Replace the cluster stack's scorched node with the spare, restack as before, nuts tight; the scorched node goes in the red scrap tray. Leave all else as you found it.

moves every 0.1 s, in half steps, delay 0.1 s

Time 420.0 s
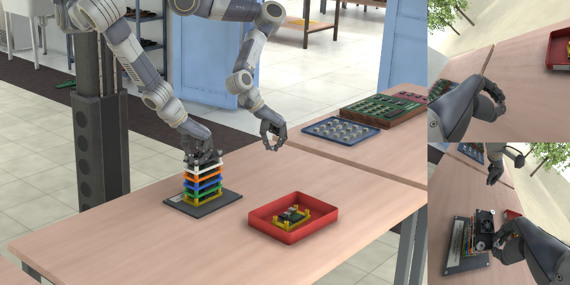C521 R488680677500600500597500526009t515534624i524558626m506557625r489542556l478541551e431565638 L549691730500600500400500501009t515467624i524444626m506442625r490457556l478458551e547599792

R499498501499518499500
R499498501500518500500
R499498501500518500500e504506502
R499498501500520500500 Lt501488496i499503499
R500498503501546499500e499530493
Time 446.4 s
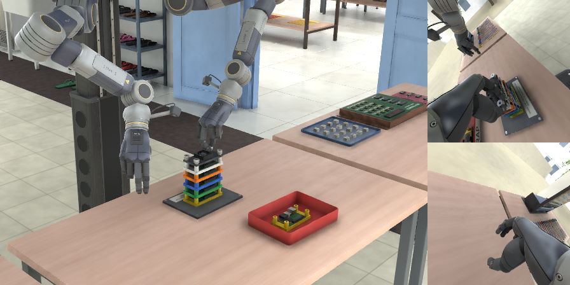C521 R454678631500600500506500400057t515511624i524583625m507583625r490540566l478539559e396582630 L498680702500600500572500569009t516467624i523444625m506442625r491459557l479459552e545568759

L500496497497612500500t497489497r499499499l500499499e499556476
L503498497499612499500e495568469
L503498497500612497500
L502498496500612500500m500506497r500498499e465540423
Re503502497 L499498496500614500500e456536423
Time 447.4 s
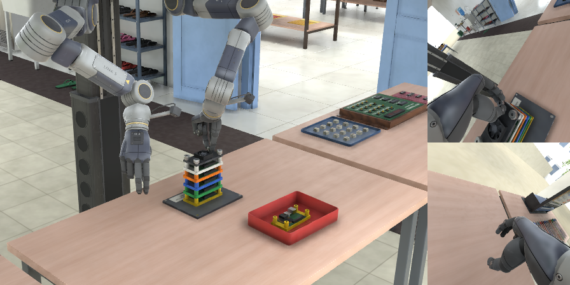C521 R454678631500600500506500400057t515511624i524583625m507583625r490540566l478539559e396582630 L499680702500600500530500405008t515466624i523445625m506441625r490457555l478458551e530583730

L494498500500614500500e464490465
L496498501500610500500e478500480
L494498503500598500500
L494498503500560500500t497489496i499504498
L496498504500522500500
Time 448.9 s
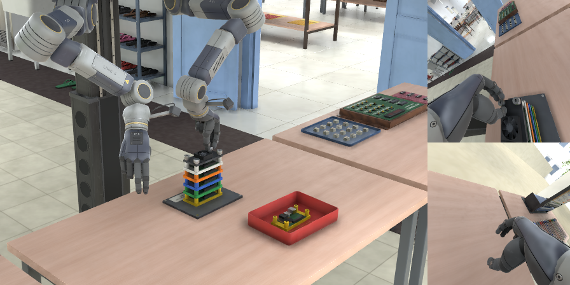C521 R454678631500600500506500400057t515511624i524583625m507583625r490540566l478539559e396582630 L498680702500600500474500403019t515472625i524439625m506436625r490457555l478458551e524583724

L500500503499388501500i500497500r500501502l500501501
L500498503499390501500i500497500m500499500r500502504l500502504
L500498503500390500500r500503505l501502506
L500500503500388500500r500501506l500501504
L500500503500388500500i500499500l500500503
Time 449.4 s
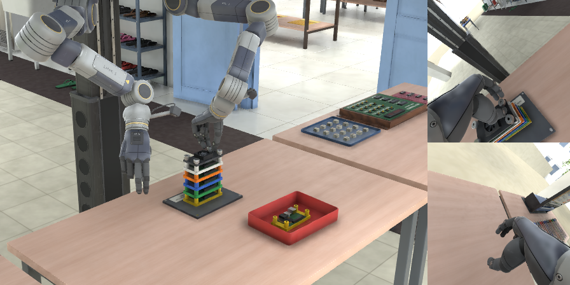C521 R454678631500600500506500400057t515511624i524583625m507583625r490540566l478539559e396582630 L498680702500600500564500423021t515472624i524436625m506435625r490459560l478460555e536589739

L500498503499388501500r500500504
L500498503499388501500r500500502l501500502
L501498504500390500500r500500502
L498498504500392500500
L497500503499396499500l500501501
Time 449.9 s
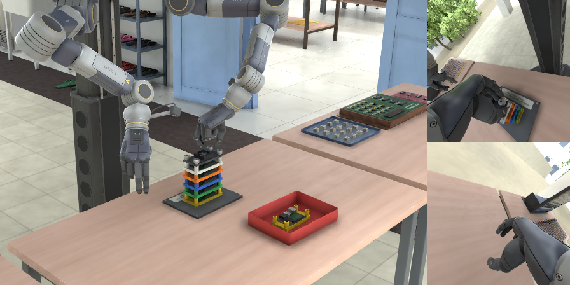C521 R455678631500600500506500400057t515511624i524583625m507583625r490540566l478539559e396582630 L498680702500600501596500529022t515472624i524435625m506435625r490459565l479460559e548588764

L500500500497424500500
L499498499499456501500
L499498499500470500500
L497500500500474500500
L497500503500474500500
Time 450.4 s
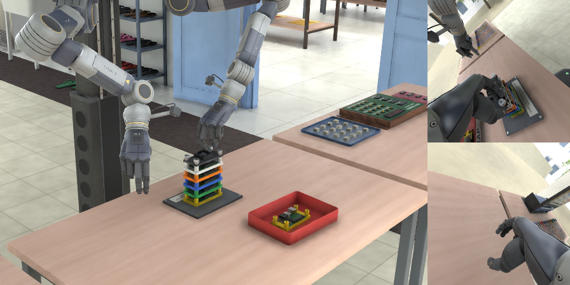C521 R455678631500600500506500400057t515511624i524583625m507583625r490540566l478539559e396582630 L498680702500600500566500575021t515471624i524435625m506435625r490459566l478461559e548576767

L498500504499474499500
L499500501499476499500
L497498500500476500500e485476467
L497498500500468500500e491490479
L500498500500454500500e495502486
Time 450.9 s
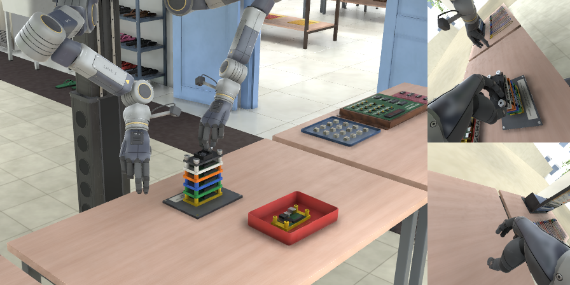C521 R454678631500600500506500400057t515511624i524583625m507583625r490540566l478539559e396582630 L498680702500600500545501589022t515471624i524435625m506435625r490459566l478461559e544566757

L500500503500442500500e500514492
L498500504500438500500e506534500
L500500503500424500500e511560506
L501500501500404500500
L500500503500390500500
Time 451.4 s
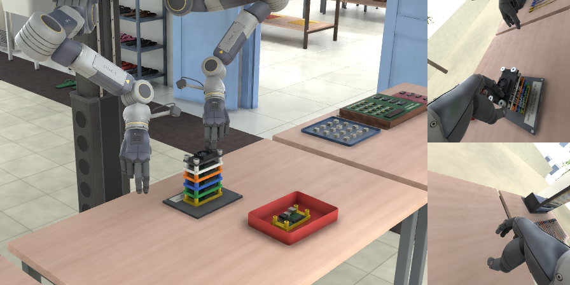C521 R454678631500600500506500400057t515511624i524583625m507583625r490540566l478539559e396582630 L498680702500600499494501600022t515472625i524435625m506435625r490459566l478461559e545573756

L500500503500388500500e477604456
L501502501501386499500
L500500500501386499500e456598451
L499500501500388500500e452576452
L500500500499392499500e453564462
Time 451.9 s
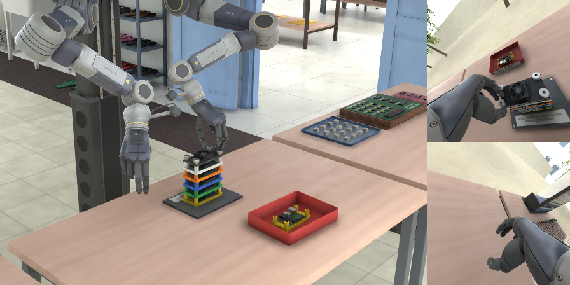C521 R454678631500600500506500400057t515511624i524583625m507583625r490540566l478539559e396582630 L498680702499600501406499535022t515472624i524435625m506435625r490459566l478461559e539601747

L499500501499424499500
L500498503500468497500
hold
L501500501500500500500
hold
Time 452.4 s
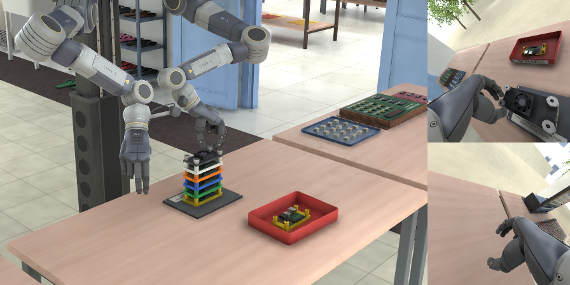C521 R454678631500600500506500400057t515511624i524583625m507583625r490540566l478539559e396582630 L498680702500600500400500491022t515471624i524435625m506435625r490459566l478461559e532611742

Lt500498500i500501500m500502500
Lt500495500i500504500m500505500
L500498503499502501500t500495500m500505500
L500498503499504501500t500495500i500504500m500505500
Lt500501500i500504500m500505500
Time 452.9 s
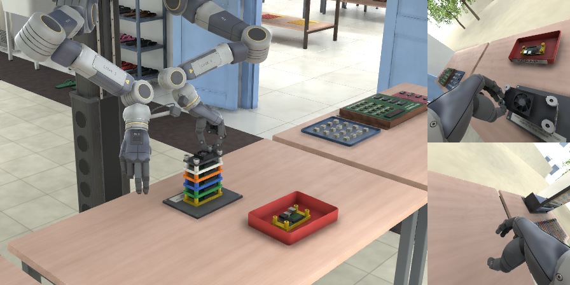C521 R454678631500600500506500400057t515511624i524583625m507583625r490540566l478539559e396582630 L498680702500600500400500491015t515468625i524438625m506439626r490459566l478461559e532610742

L500500503499504499500t500501499i500504500m500501499
L500500503499504499500i500505500m500500499
L499500501500508500500i500505500
L499500501500514500500t500497500i499500500m500501500
L500500503500544500500t500493499i499501499m500503499r500500499l501500499e520466506
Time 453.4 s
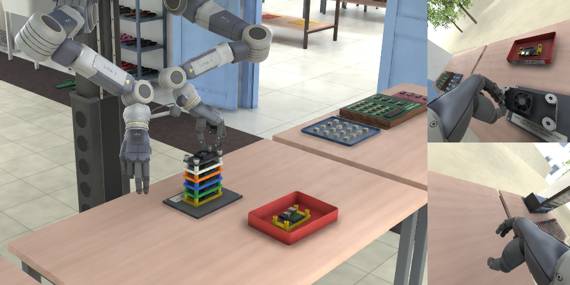C521 R454678631500600500506500400057t515511624i524583625m507583625r490540566l478539559e396582630 L498680702500600500400500496013t515470624i524443626m506441625r490459566l478461559e532610742

L500498503500584500500r500500497l501500497
L500498503500606500500t500493498i500503498m500503499e543414528
L500498503500612500500t500492498i500504499m500503499r500500497l501500497
L501498504500612500500t500491497m500504498r500500497
L501498504500612500500t500490497i499504499l500500498e541430583
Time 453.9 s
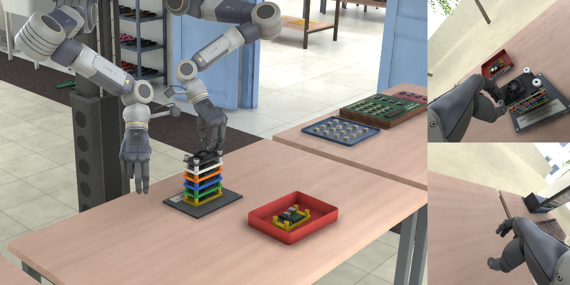C521 R454678631500600500506500400057t515511624i524583625m507583625r490540566l478539559e396582630 L498680702500600500432500574011t516468624i524443625m506442625r490460562l479461556e541593748

L501498501499612501500t499489497i498505498m499505498r500500497l500500498
L501498501497612500500t499488497i498506498l500499498e512418544
L501498501497614500500r500499497l500499498
L503498500500614500500l500499498
L503498500500612500500
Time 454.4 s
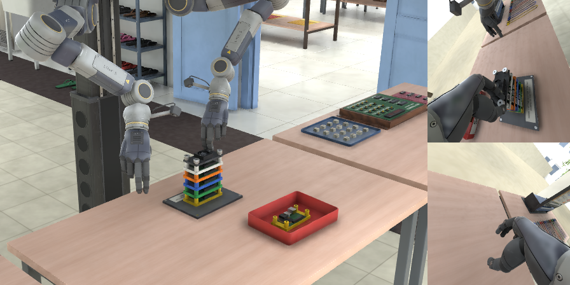C521 R454678631500600500506500400057t515511624i524583625m507583625r490540566l478539559e396582630 L498680702500600500532500595009t517467624i523443625m506442625r490459558l479460553e546573761

L503498500500612500500t498489496r499499499l500499499
L501498499499612501500e491516464
L500498497499612501500e500552477
L500498497500612500500m500506497r500499499l500499499e498570472
L503498497500612497500
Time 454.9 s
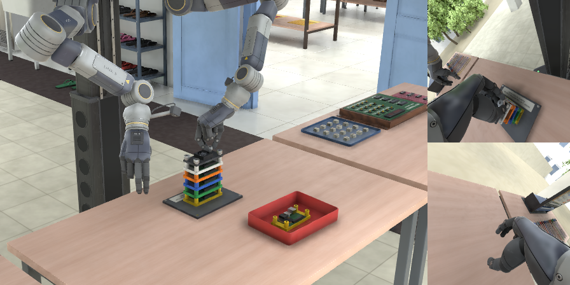C521 R454678631500600500506500400057t515511624i524583625m507583625r490540566l478539559e396582630 L498680703499600500596501528009t516467624i523444625m506442625r490458557l478459551e544572755

L500498497499612499500e465536423
Re501502499 L499498496500612500500e461540427
L497498497500612500500
L499498499500612500500
L497498500500612500500
